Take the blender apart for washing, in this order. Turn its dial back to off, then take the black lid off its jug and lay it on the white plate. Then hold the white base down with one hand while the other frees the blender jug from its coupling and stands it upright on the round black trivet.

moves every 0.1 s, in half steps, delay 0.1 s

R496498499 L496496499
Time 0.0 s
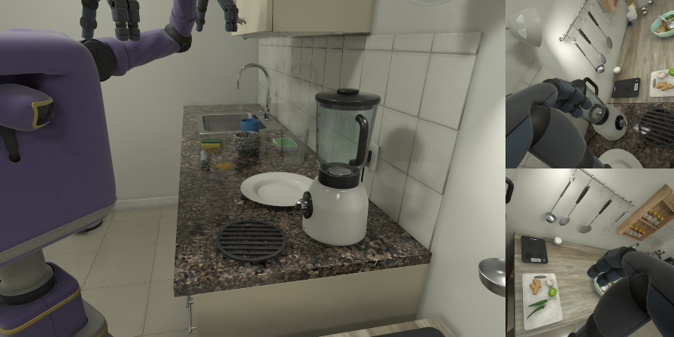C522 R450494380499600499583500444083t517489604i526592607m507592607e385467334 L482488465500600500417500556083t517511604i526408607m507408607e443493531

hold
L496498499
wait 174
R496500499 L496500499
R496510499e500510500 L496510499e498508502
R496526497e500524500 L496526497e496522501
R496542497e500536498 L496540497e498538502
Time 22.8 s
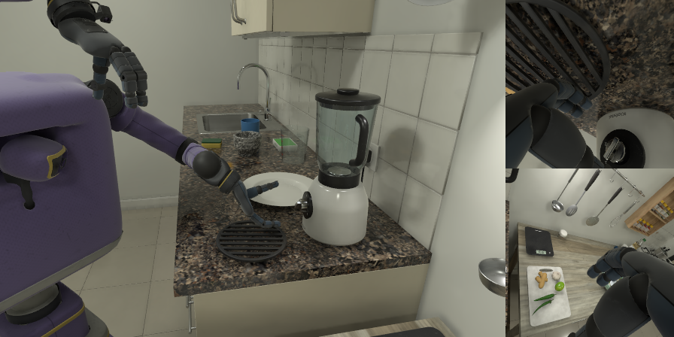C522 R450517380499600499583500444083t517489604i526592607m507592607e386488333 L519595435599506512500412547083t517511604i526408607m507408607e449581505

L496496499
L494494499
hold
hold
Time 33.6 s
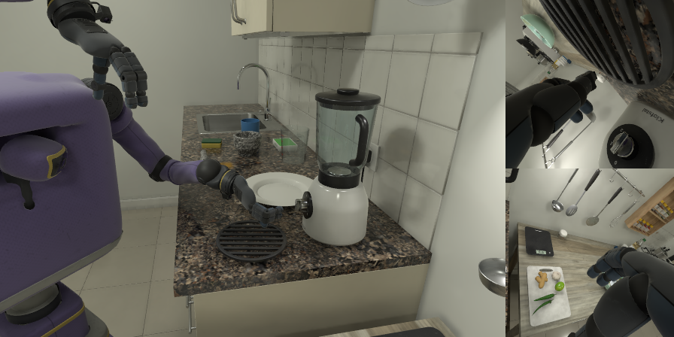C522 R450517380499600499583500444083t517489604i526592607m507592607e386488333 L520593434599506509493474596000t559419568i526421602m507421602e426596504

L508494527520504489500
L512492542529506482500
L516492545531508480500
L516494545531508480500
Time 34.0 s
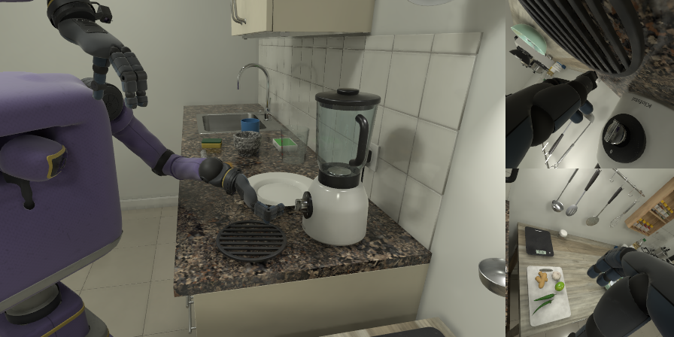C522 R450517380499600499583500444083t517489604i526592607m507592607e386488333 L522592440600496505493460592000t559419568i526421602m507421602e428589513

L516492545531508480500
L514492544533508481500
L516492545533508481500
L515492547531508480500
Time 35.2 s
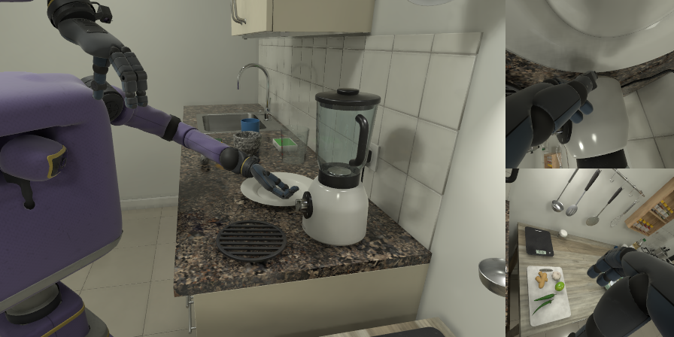C522 R450517380499600499583500444083t517489604i526592607m507592607e386488333 L534588468587461470477414546000t559419568i526422602m507422602e430567530

L523496522531508480500
L524496516529508480500
L527498512529508480500
L527498506531508480500
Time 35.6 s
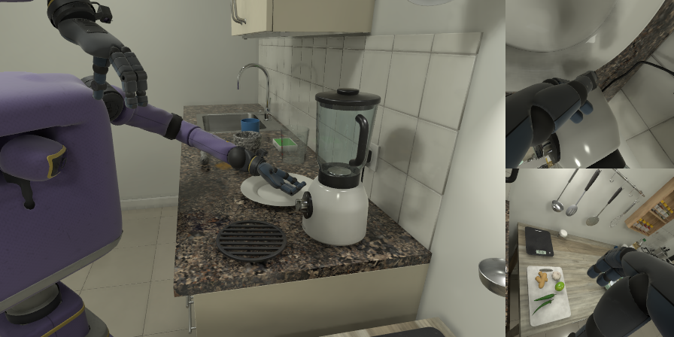C522 R450517380499600499583500444083t517489604i526592607m507592607e386488333 L540588472579457455467410528000t559419568i526422602m507422602e433567529

L528498500531506480500
L531498496531506482500
L532500491531508482500
L532500487531508480500
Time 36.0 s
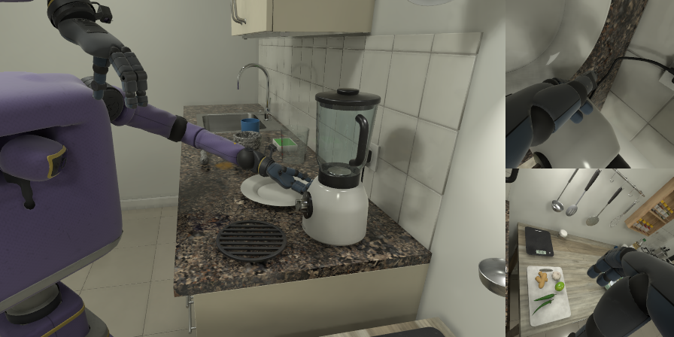C522 R450517380499600499583500444083t517489604i526592607m507592607e386488333 L547589472570459441455411508000t559419568i526422602m507422602e439568525

L533502483531508480500
L535502483531508480500
L535502483531506480500
L533502481533506481500
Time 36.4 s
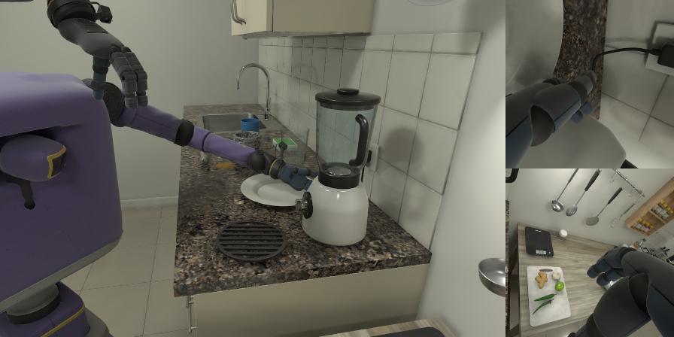C522 R450517380499600499583500444083t517489604i526592607m507592607e386488333 L555590468560465428442419492000t559419568i526422602m507422602e446571518

L533502479533508483500
L535500481531508482500
L533500481531506480500e533508452
L533500481531506480500
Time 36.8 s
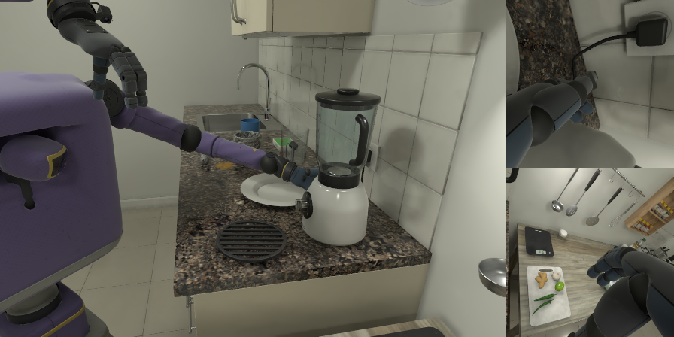C522 R450517380499600499583500444083t517489604i526592607m507592607e386488333 L563592463551476417431432477000t559419568i526422602m507422602e453573509

L535500481531508480500
L534506477531508482500
L533510468529506482500
L526518459522504485500
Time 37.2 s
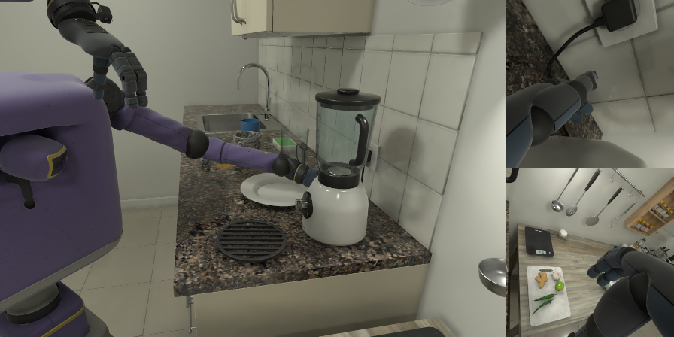C522 R450517380499600499583500444083t517489604i526592607m507592607e386488333 L571594458543489410420449468000t559419568i526422602m507422602e460574495

L513528451513502492500
L498524455
L489508466
L483498475
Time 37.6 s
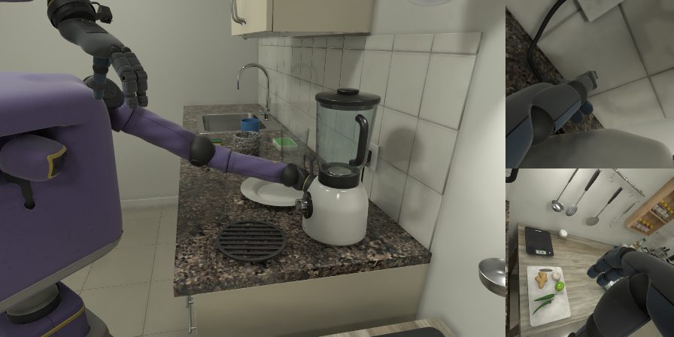C522 R450517380499600499583500444083t517489604i526592607m507592607e386488333 L574599449541495409417456465000t559419568i526422602m507422602e463576485

L483494477
L481496475
L478494472
L473496462
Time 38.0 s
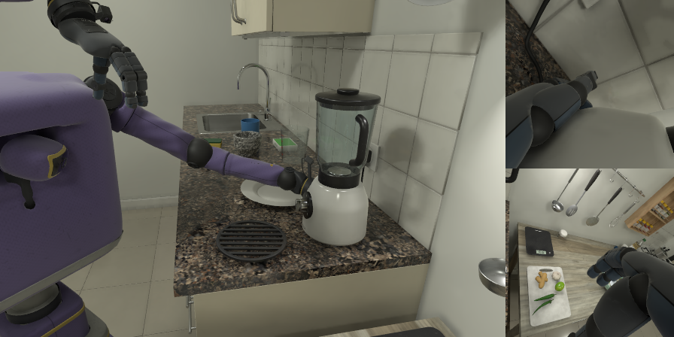C522 R450517380499600499583500444083t517489604i526592607m507592607e386488333 L571599446542495409417457464000t559419568i526420602m507420602e460577489

L470494453
L469494447m500503500
L468496445m500504501
L468496443t499499501m500505501
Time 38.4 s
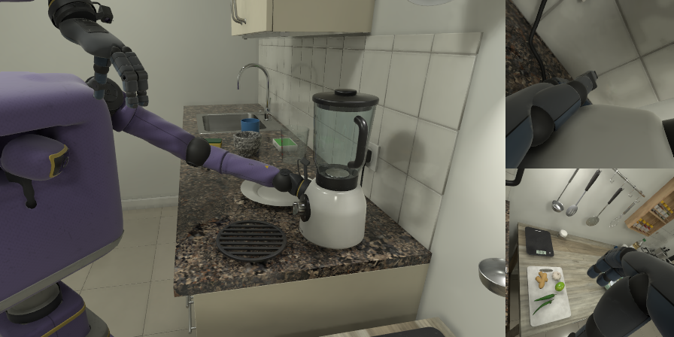C522 R450517380499600499583500444083t517489604i526592607m507592607e386488332 L568599441542496409417458464000t559419568i526418601m507418601e459577493

L468496443m500506501
L473496450m500507500
L481498463495502503500m500508500
Lt497499500m500509500
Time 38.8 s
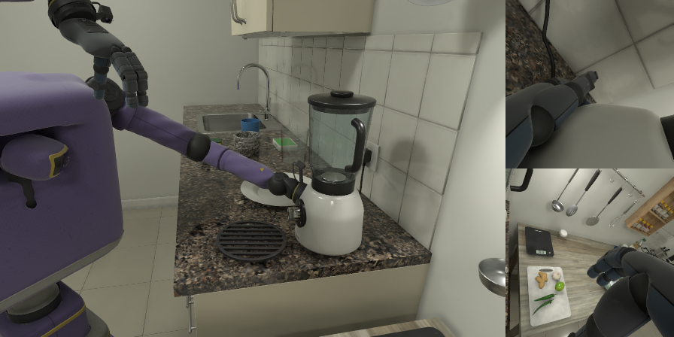C522 R450517380499600499583500444083t517489604i526592607m507592607e386488332 L564599435542496409417458464000t559419568i526417602m507417602e460574496

Lt496498499m500510500
L489496476m500510500
Lt500501500m500511500
Lt503502500m500511500
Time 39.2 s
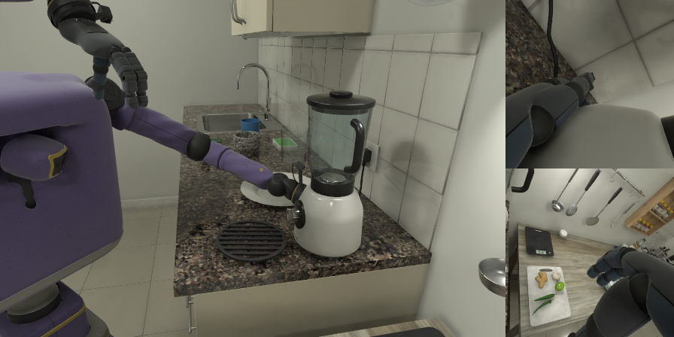C522 R450517380499600499583500444083t517489604i526592607m507592607e386488332 L564599435542496409417458464000t555417568i526418602m507418602e460574496

L486490472496500501500t504503500m500512500
L477490466496494501500t504502500m500512500
L468494469496488501500m500513500
L467496477496486501500m500513500
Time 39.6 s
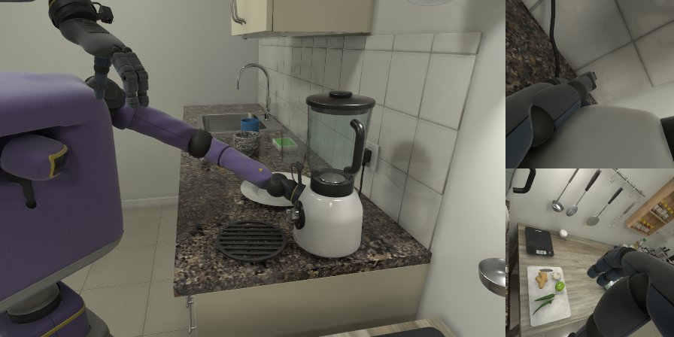C522 R450517380499600499583500444083t517489604i526592607m507592607e386488332 L562599433545495411418458461000t559419568i526419602m507419602e462568499

L467500475495486503500t501500500m500513500
L466498469495486503500m500514499
L465498464495486503500m500515499e507494491
L463498462495488503500
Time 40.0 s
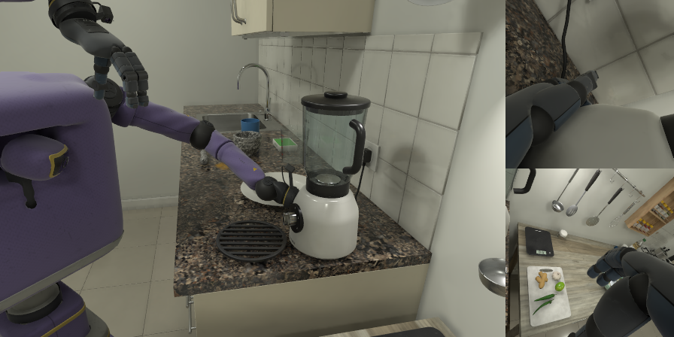C522 R450517380499600499583500444083t517489604i526592607m507592607e386488332 L558599434557495418424458450000t560420568i526419602m507419602e463565501

L467498463495490503500t499500500m500516499
L475498464
Lm500517499
Lt499500500
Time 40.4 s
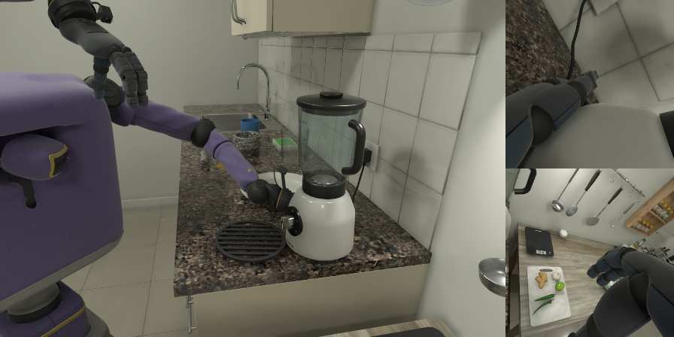C522 R450517380499600499583500444083t517489604i526592607m507592607e386488332 L556599433563495423428459444000t559419568i526419602m507419602e463564501

Lm500518498
L486498470t499499501
L499486494502506500500m500519498
L518468529511510494500
L537448554518514487500m500518498
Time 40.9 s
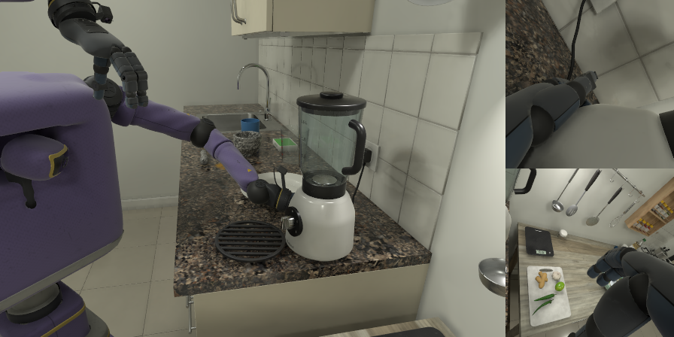C522 R450517380499600499583500444083t517489604i526592607m507592607e386488332 L556598434561497421426461445000t559419568i526423602m507423602e463562502

L545440567524516485500t500500499m500509499
L544440557526520488500t501501499m500497500
L540440544528522490500m500494500
L534442529529520492500m500494500
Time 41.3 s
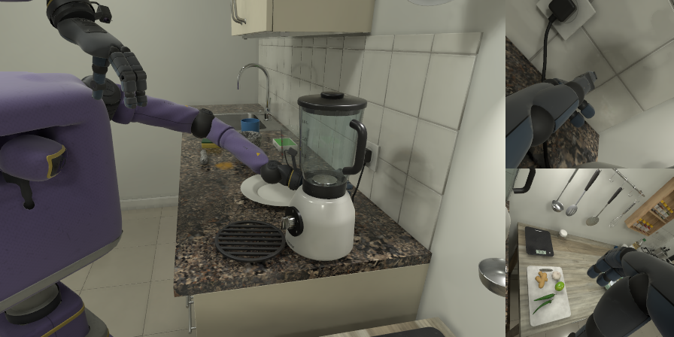C522 R450517380499600499583500444083t517489604i526592607m507592607e386488333 L566587446550507414416478450000t558419568i526427602m507427601e463556507

R495498495 L530440517531520494500
L525436506531520496500m500498500
L522430503531520498500
L518422501532518501500e519448483
